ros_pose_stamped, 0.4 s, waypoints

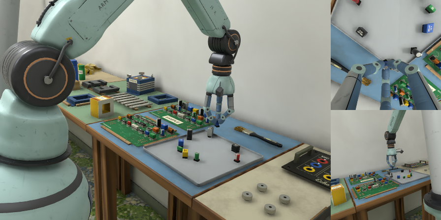R 505 68 81, 1 -1 -100, -32 95 -1, 7, tips 0 -12 146, 10 6 147, -10 6 146. Base. Camera -108 -641 411, 48 82 -31, 87 -49 3
pose: {position: {x: 0.5046, y: 0.0681, z: 0.0813}, orientation: {x: -0.162, y: 0.987, z: -0.004, w: 0.003}}
gripper: {position: 0.0074}
thumb: {thumb_x: 0.0000, thumb_y: -0.0117, thumb_z: 0.1462}
index: {index_x: 0.0103, index_y: 0.0058, index_z: 0.1466}
middle: {middle_x: -0.0102, middle_y: 0.0055, middle_z: 0.1463}
base: {forward: 0.0000, left: 0.0000, turn_left: 0.000}

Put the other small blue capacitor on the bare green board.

pose: {position: {x: 0.4712, y: 0.1219, z: 0.0837}, orientation: {x: 0.107, y: 0.994, z: 0.002, w: -0.002}}
gripper: {position: 0.0000}
thumb: {thumb_x: 0.0000, thumb_y: -0.0039, thumb_z: 0.1422}
index: {index_x: -0.0009, index_y: -0.0006, index_z: 0.1400}
middle: {middle_x: 0.0007, middle_y: 0.0003, middle_z: 0.1398}
